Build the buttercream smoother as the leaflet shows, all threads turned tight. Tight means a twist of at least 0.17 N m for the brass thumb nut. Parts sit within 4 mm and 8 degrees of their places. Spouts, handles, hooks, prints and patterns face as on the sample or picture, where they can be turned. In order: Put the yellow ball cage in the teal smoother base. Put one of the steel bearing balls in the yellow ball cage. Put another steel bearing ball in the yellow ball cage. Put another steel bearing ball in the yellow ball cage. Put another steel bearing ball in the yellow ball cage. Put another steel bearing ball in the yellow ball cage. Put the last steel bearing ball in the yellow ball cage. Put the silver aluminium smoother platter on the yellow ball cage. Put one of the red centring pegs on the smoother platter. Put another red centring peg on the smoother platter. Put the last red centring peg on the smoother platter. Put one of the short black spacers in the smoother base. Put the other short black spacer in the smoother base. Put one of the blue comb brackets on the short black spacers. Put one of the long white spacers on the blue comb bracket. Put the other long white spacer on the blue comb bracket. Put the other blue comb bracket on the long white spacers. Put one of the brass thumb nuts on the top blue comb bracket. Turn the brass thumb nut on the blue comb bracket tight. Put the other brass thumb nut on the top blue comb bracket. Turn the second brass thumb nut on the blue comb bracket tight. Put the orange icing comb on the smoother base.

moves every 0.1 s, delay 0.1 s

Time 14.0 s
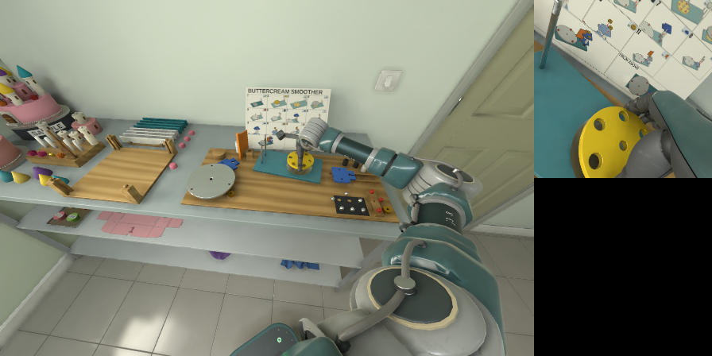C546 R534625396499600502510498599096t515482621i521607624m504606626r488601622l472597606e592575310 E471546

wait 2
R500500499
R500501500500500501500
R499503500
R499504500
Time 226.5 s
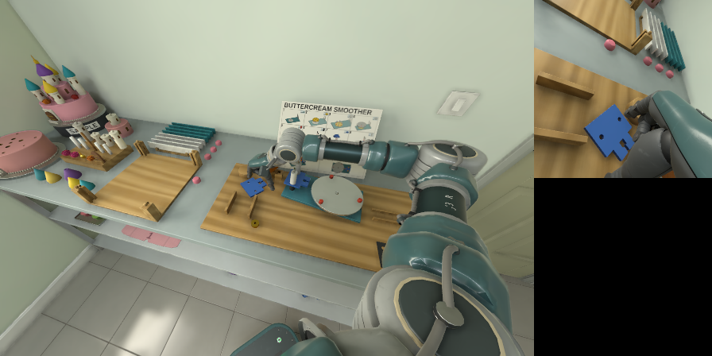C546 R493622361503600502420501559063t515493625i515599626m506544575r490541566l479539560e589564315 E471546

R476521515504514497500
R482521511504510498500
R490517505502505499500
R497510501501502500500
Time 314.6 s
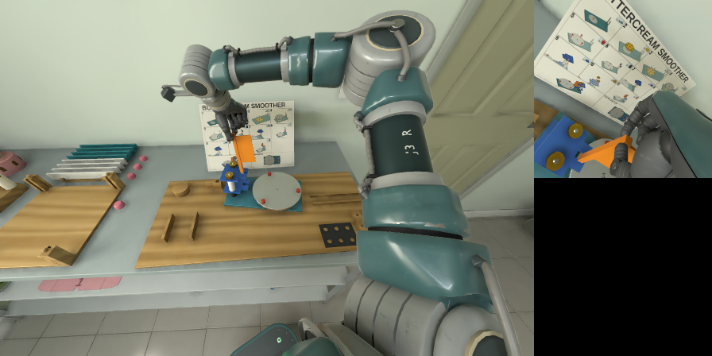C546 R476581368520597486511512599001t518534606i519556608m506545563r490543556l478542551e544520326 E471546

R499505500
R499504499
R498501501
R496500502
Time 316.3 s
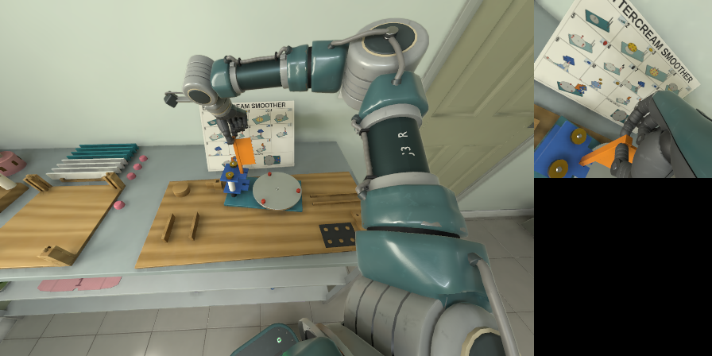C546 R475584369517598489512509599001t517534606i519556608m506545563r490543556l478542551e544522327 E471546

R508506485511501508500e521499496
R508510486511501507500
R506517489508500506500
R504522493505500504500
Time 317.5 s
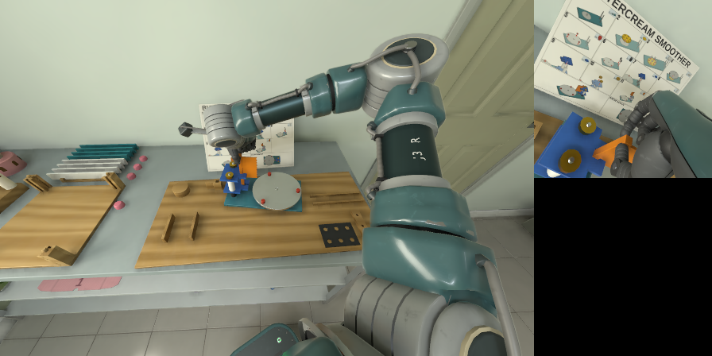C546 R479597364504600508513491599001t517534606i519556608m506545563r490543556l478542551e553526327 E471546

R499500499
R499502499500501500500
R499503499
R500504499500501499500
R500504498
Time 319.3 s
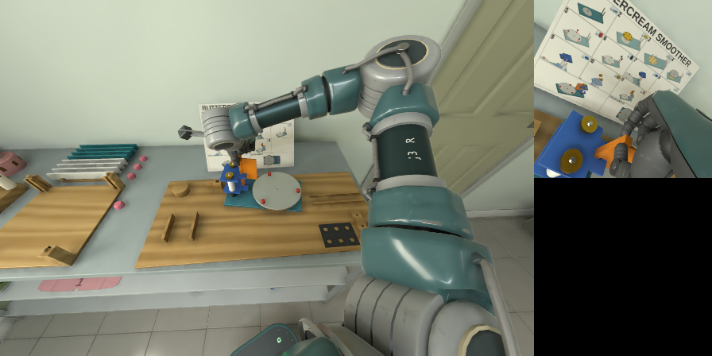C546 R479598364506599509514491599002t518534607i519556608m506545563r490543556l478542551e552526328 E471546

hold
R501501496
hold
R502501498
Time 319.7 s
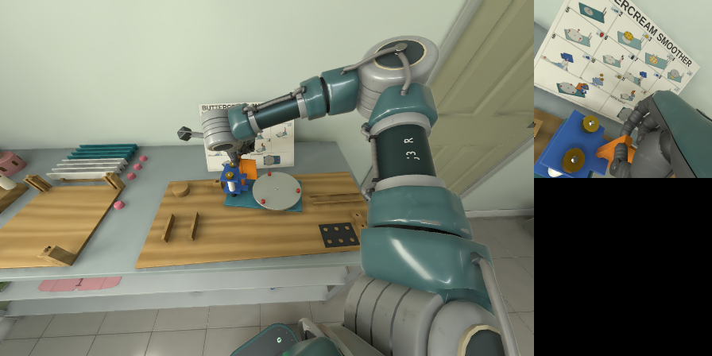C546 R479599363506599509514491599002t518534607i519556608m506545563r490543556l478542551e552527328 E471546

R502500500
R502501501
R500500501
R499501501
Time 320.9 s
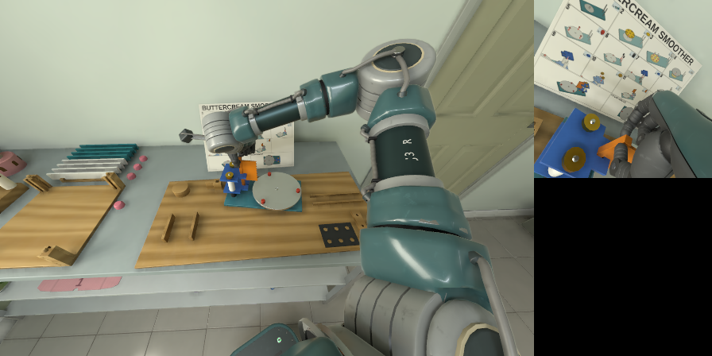C546 R479600364506599509514491599002t518534607i519556608m506545563r490543556l478542551e551527328 E471546

R500505498
R500511498
R500515499
R499514499
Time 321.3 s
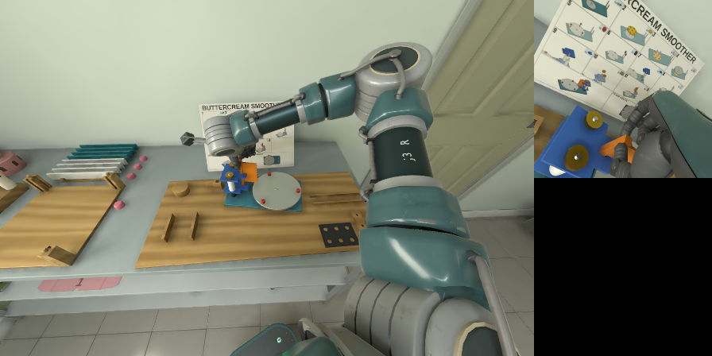C546 R479603364506599509514491599002t518534607i519556608m506545563r490543556l478542551e551529329 E471546

R499509498
R500503498
hold
hold
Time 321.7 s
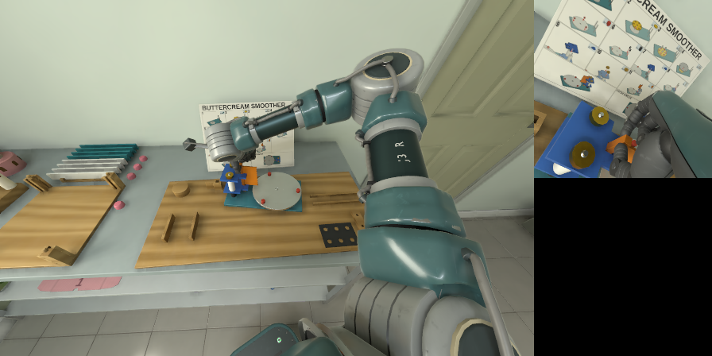C546 R479606364506599509514491599002t518534607i519556608m506545563r490543556l478542551e550531330 E471546

hold
Rt500504498i501495497
Rt499500500i500499500
Rt500499500i500501500
Rt500498500i500502500
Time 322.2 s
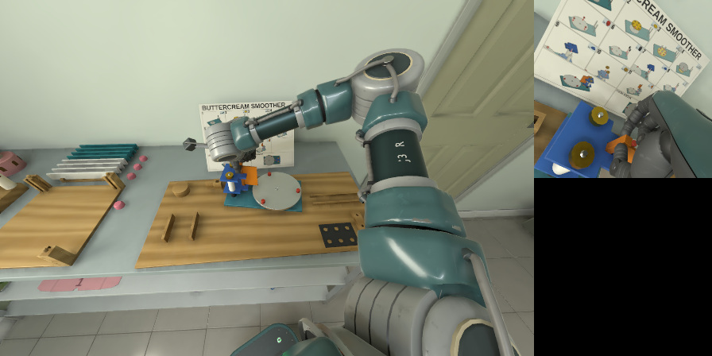C546 R479606364506599509514491599002t518534607i519556608m506545563r490543556l478542551e550531330 E471546

Rt501497500i500502499
Rt501497500i500503499
Rt500496500i499507500m500499504r500498504l500499503
Rt499499499m500498507
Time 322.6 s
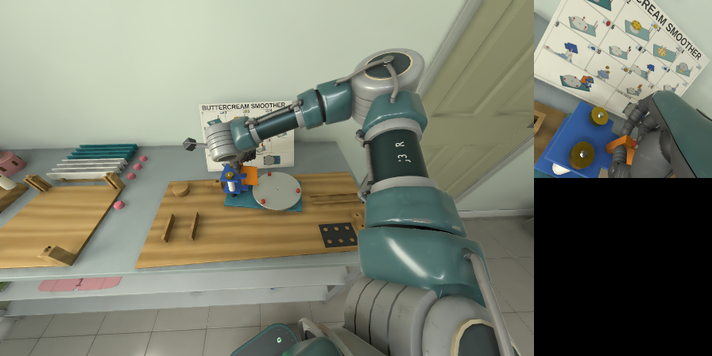C546 R479606364506599509514491599006t518530607i519559607m506545563r490543556l478542551e550531330 E471546

Rm500499507r500498507l501498506
Rt500501500m500500506
R499496499m500501504r500500504l500500503
R500490499r500500502l500500502
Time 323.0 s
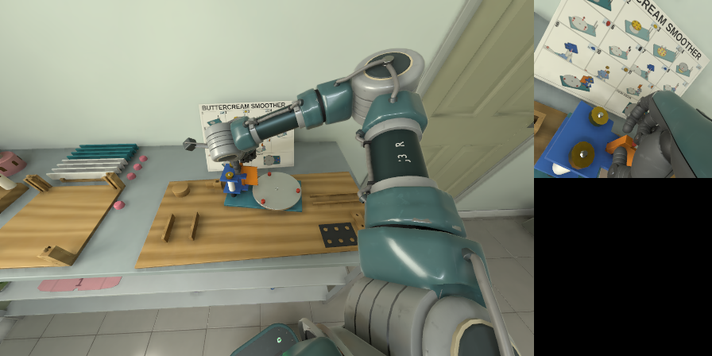C546 R479606364506599509514491599010t517529606i518565608m506543571r490541563l479539557e550531330 E471546

R507483501499500501500m500500502r500500502l500500502
R520480505498501501500e525494492
R534486510498502502500e537498489
R543501513498503502500e544514490
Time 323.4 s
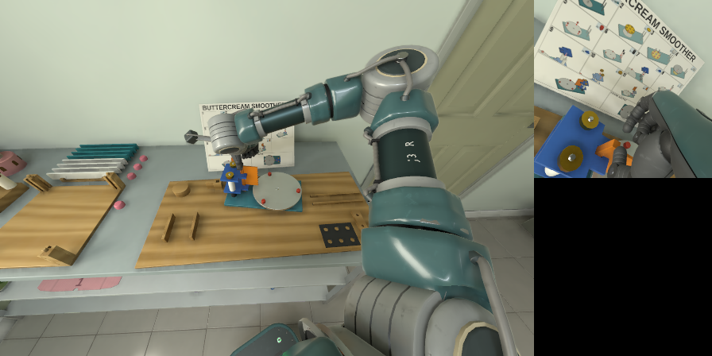C546 R482601365505600507515492599010t518529606i518565608m506543574r490541565l478539559e556529328 E471546

R547516515497503502500e547528491
R548525515497503502500
R545531514497503502500e539531488
R539538511498503502500e532532489
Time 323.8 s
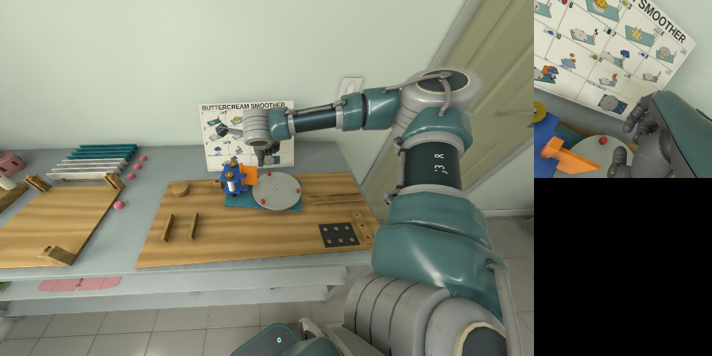C546 R502607371502600503519497598010t518529606i518565608m506543574r490541565l478539559e576540322 E471546

R530544509e520527493
R520546506499501501500e508520498
R511540502e501514501
R505529500e499512502
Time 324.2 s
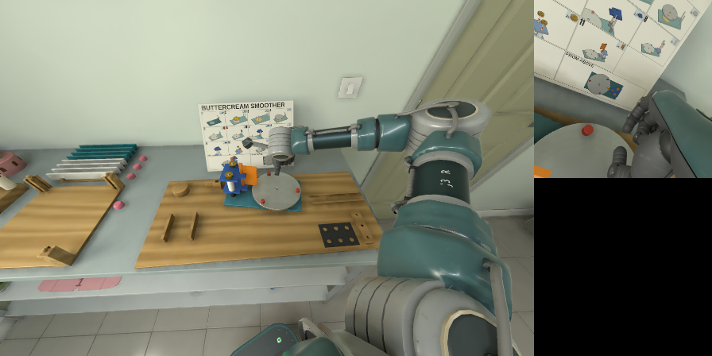C546 R512622375500600500521500598010t518529606i518565608m506543574r490541565l478539559e581547321 E471546

R501516499e498510502
R500506499e499506501
Re500503500
hold
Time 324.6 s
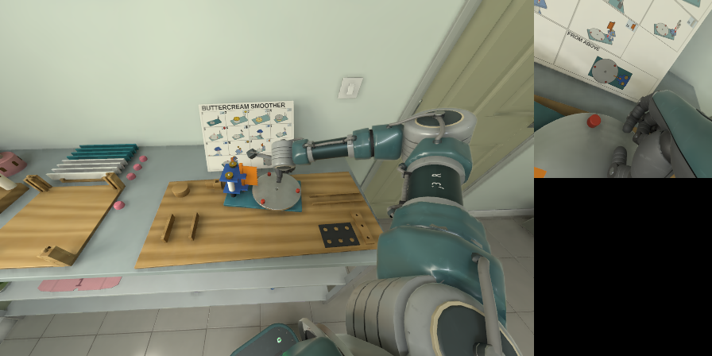C546 R514631375500600500521500598010t518529606i518565608m506543574r490541565l478539559e581551321 E471546

hold
R499500498
R499503498500501500500
R499504498
R500503498
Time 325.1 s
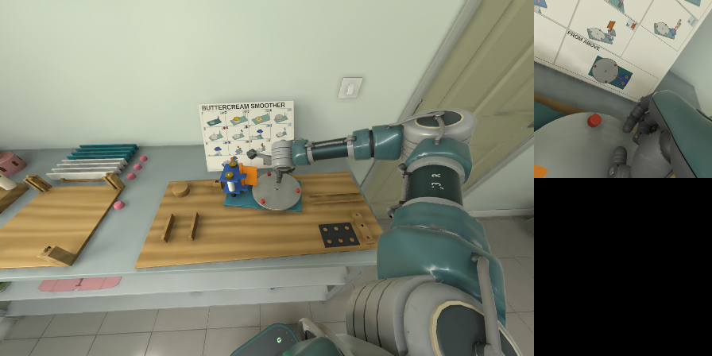C546 R514631375500600500522500598010t518529606i518565608m506543574r490541565l478539559e581551322 E471546

R500501499
R500501498
R499501499
hold
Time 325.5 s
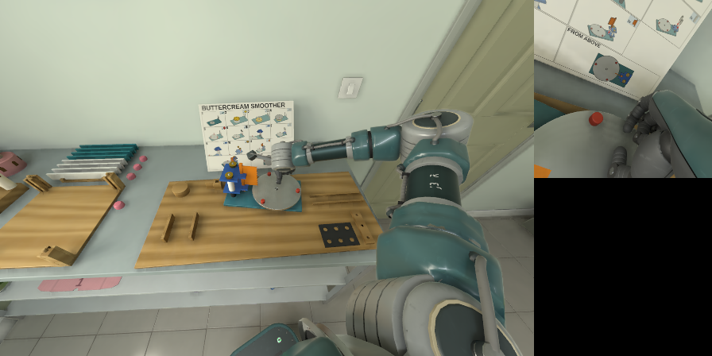C546 R514632375500600500522500597010t518529606i518565608m506543574r490541565l478539559e580551322 E471546

R499501499
R499501498500499499500
R499501499500497499500
R498500499500496500500
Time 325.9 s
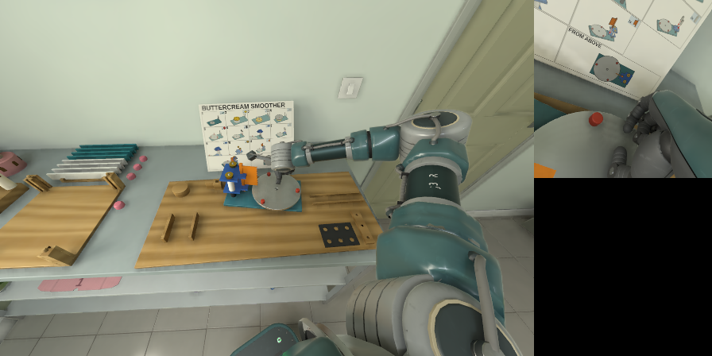C546 R514632375500600500522500598010t518529606i518564607m506543574r490541565l478539559e580551322 E471546

R498500499500496500500
R498501498500497500500i499500501
R498501498500498500500
hold
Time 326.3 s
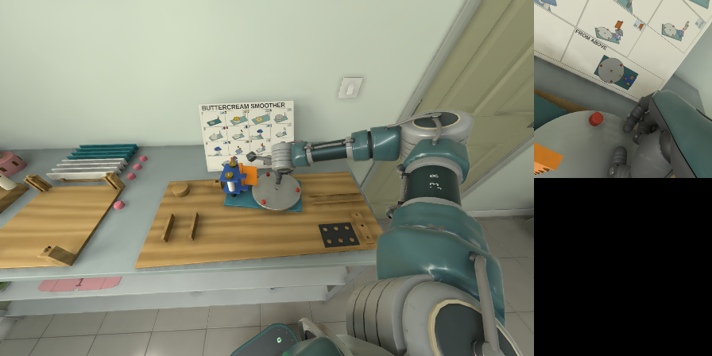C546 R513632375500600500517500599010t518529606i518564607m506543574r490541565l478539559e580552322 E471546

hold
hold
R500494499
R500487497
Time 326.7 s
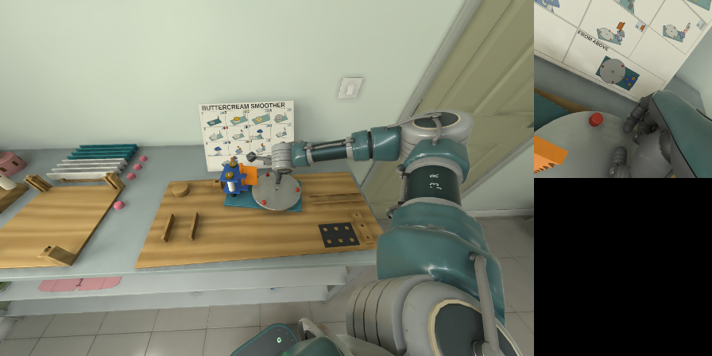C546 R513632375500600500516500599009t518530606i518564608m507543574r490541565l478539559e581551322 E471546

R500477488
R499471477
R498472463i500500499
R497477454e513495490
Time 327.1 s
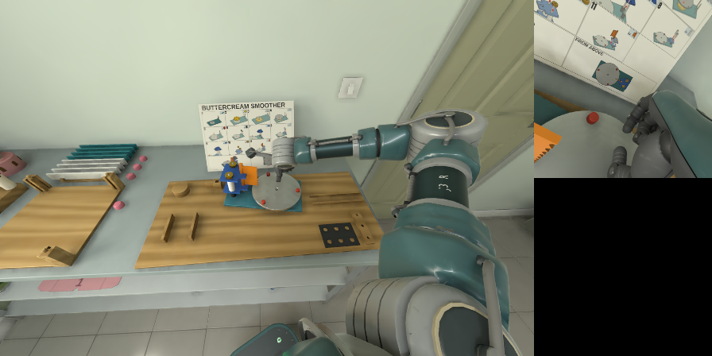C546 R513625371500600500516500599010t518530606i517565608m507543574r490541565l478539559e584550319 E471546

R498482451e513496490
R498484455e510497492
R499489465
R498493477
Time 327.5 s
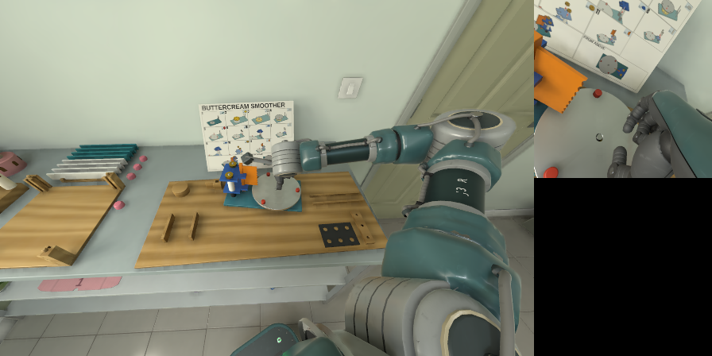C546 R512617354500600500516500599010t518530606i518565607m507543574r490541565l478539559e588548316 E471546

R498497489
hold
hold
hold
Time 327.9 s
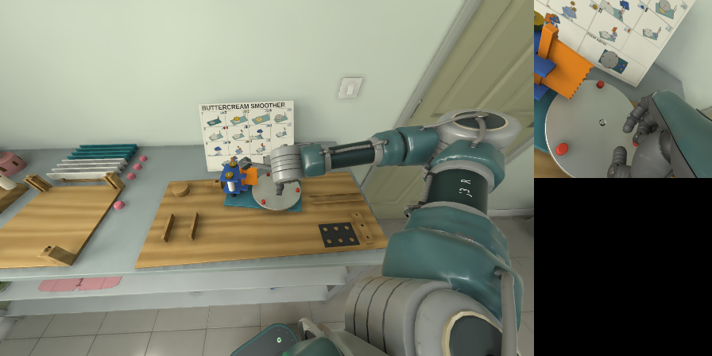C546 R512615348500600500516500599010t518530606i518565607m507543574r490541565l478539559e589548316 E471546

R503502504
R507506513500501500500
R514513527500502500500
R519518538500503500500
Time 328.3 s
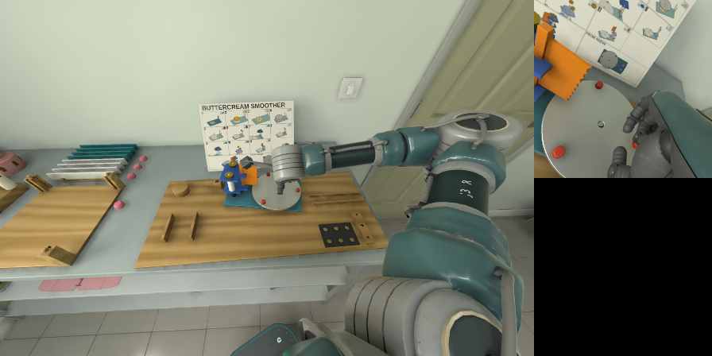C546 R513616351500600500517500599010t518530606i518565607m507543574r490541565l478539559e590549315 E471546

R522523543501504500500
R520525539501504500500e499504501
R513524525
R505519510
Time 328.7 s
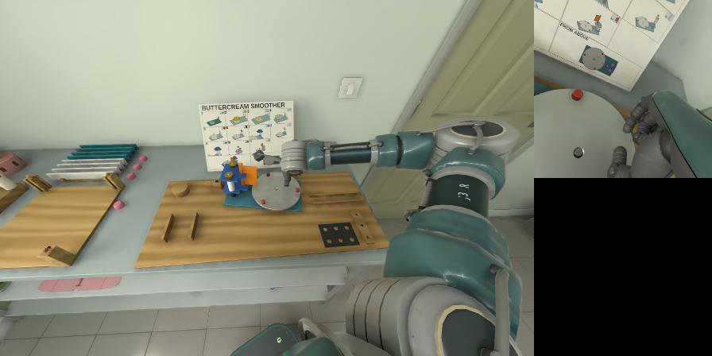C546 R521625366500600500521500598010t518530606i518565607m507543574r490541565l478539559e591552314 E471546

R500511500
R500504498
hold
hold
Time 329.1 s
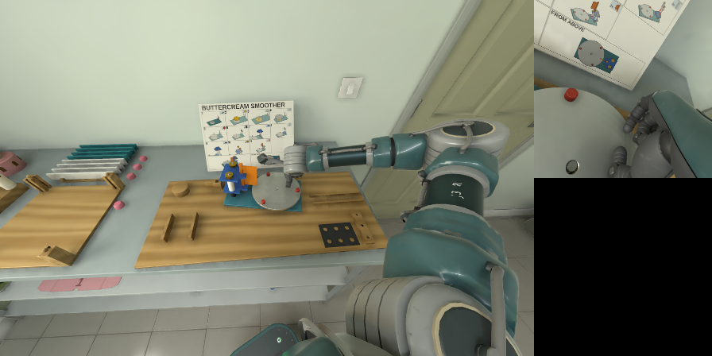C546 R523630369500600500522500598010t518530606i518565607m507543574r490541566l478539559e590552315 E471546

hold
R499500499
R499503499
R499505498
hold
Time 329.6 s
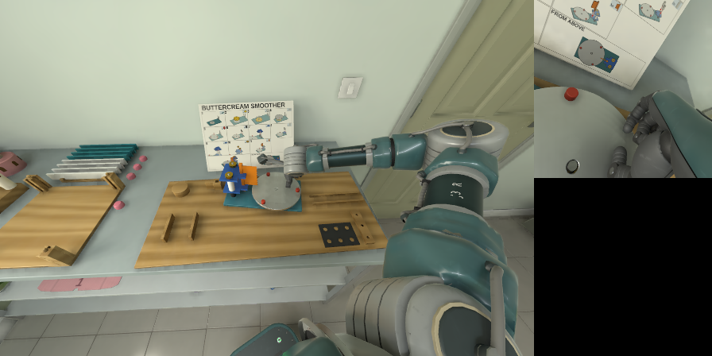C546 R522631369500600500522500598010t518530606i518565607m507543574r490541566l478539559e589552315 E471546

R500501498
R500500499
R500501499
hold
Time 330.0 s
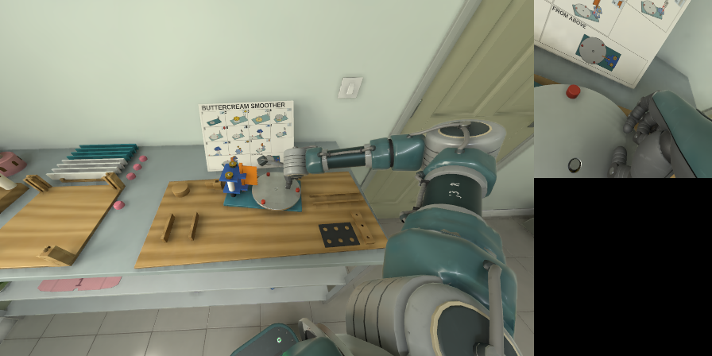C546 R522632369500600500522500598010t518530606i518565607m507543574r490541566l478539559e589553315 E471546

hold
R500501499i500500501
R499501499500499499500
R499501499500498499500
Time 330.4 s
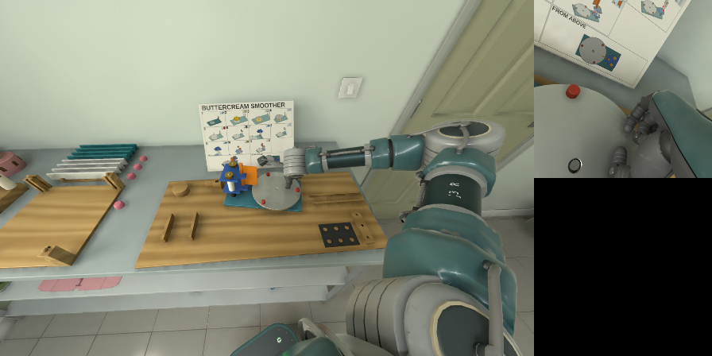C546 R522632370500600500522500598010t518530606i518565607m507543574r490541566l478539559e589553316 E471546

R499501500500497500500
hold
R500500499
Rt499499500
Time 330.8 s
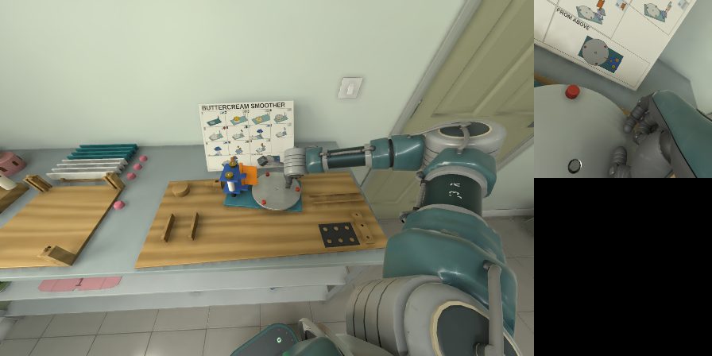C546 R522632370500600500519499598009t518530606i518564607m507543574r490541566l478539559e589553316 E471546

hold
hold
hold
R499499498i499501501
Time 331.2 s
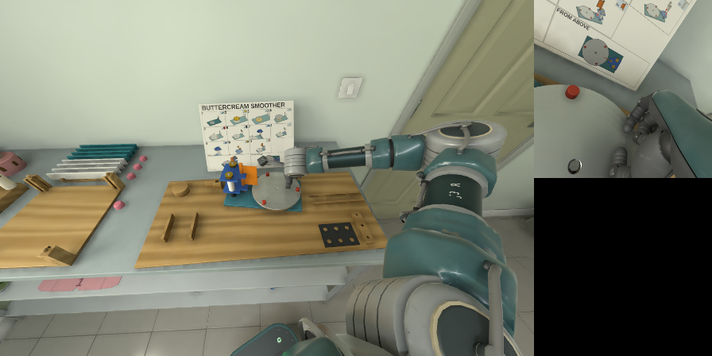C546 R522632370500600500519500598010t517529606i518564607m507543574r490541566l478539559e589553315 E471546

R499498499
R499496499t500501500
R500494499
R500490498t501500500
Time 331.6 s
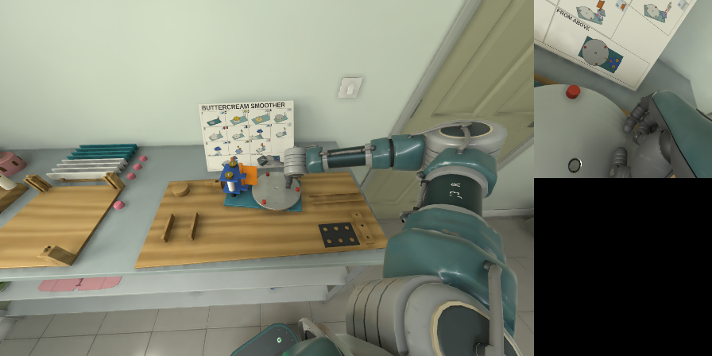C546 R522632370500600500519500598010t517529606i517565608m507543574r490541566l478539559e590553315 E471546

R499488498i500500499
R499490499
hold
hold
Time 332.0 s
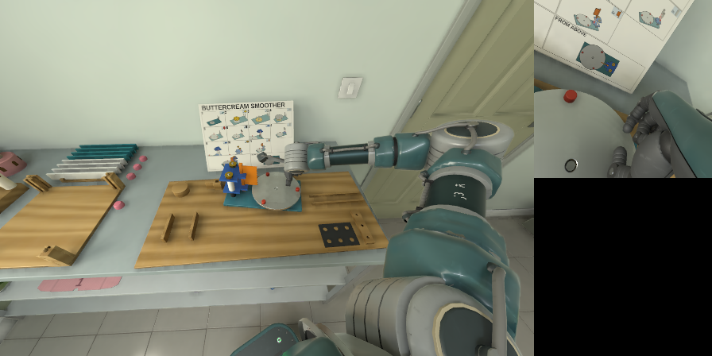C546 R522628370500600500519500598010t518529606i517565608m507543574r490541566l478539559e590552315 E471546

hold
hold
R499493498t499494500i499506500
R499484496t499489501i499511500
R498473488t498485505i498515505
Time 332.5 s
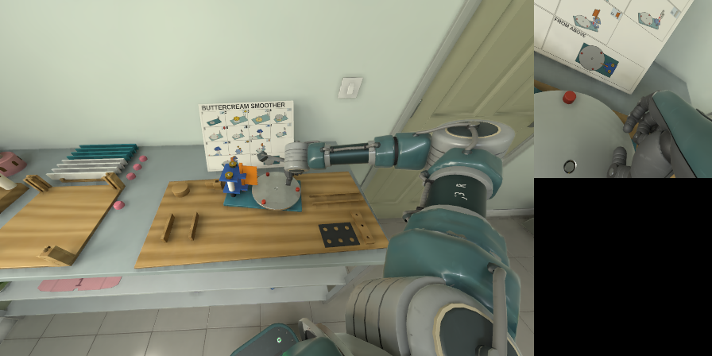C546 R522627370500600500519500598012t518528606i517566608m507543574r490541566l478539559e591552314 E471546

R498466476t498488505
R496464463
R495466455t499498501
R494469453e510494490
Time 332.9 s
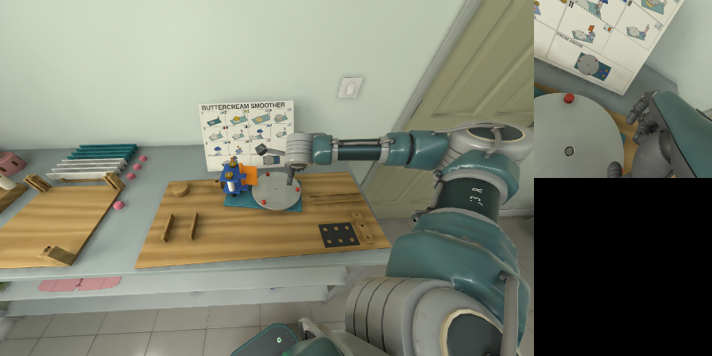C546 R521615362500600501519499598035t515512611i515581612m507543574r490541566l478539559e595551310 E471546

R495472456
R496479466
R497487477
R498494488
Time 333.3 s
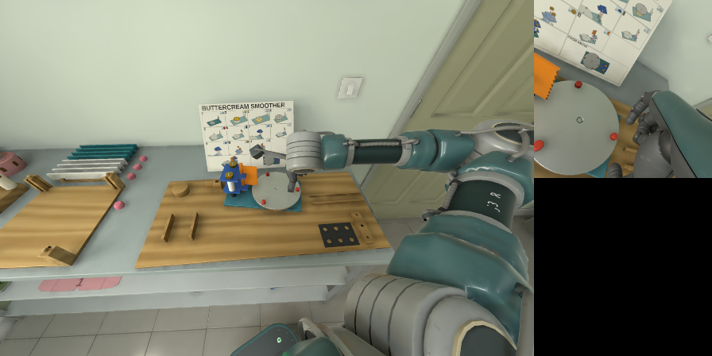C546 R520604346500600501519499598035t515512612i515581613m507543574r490541566l478539559e597549308 E471546

hold
R499499498499499500500
hold
hold
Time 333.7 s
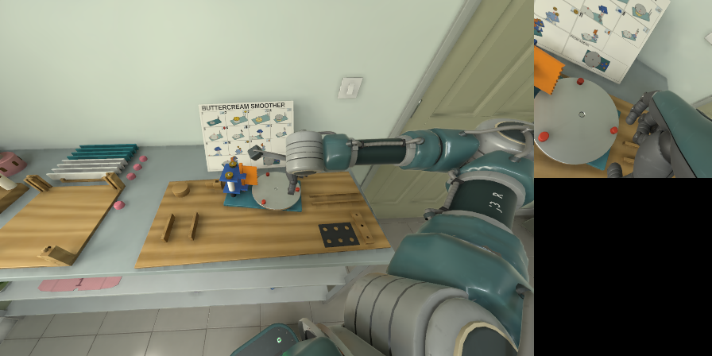C546 R519603343500600500519500598035t515512612i515581613m507543574r490541566l478539559e597549308 E471546

hold
hold
hold
hold
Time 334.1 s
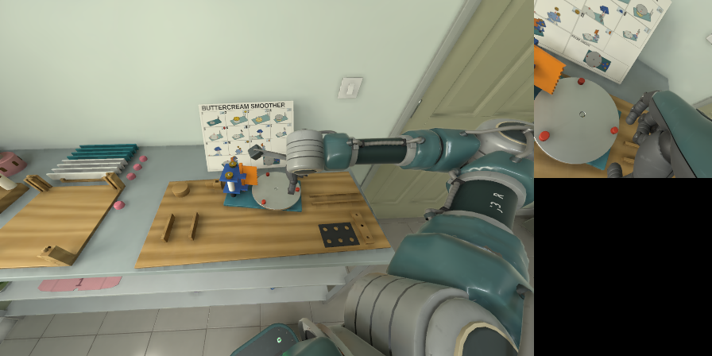C546 R519603343500600500518500598035t515512612i515581613m507543574r490541566l478539559e597549308 E471546

hold
hold
hold
hold
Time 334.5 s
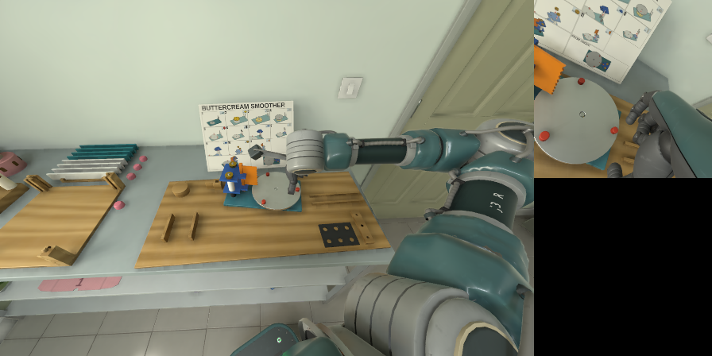C546 R519603343500600500518500598035t515512612i515581613m507543574r490541566l478539559e597549308 E471546

done
